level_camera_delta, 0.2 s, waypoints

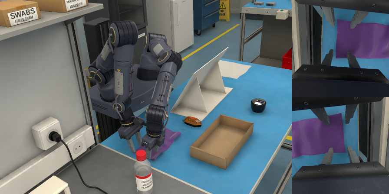R -113 847 1126, 19 98 -9, -61 5 -79, 43. L -42 847 1073, -13 98 17, 61 -5 79, 42. Base. Camera 880, -4 47 88, 100 8 0

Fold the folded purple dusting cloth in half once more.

R502511500500499500497 L501511500500500500500 B500500500
